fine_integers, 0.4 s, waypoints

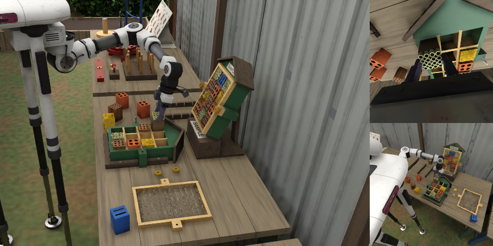R 545 -333 905, -21 13 -97, -34 -94 -6, 50. Base. Camera -198 -1605 1730, 49 71 -51, 84 -54 6
54544,-33339,90481,-29800,5126,3574,4991,0,0,0

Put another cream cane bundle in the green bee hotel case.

54125,-33067,88981,-30305,5307,3158,4390,16,10,-1
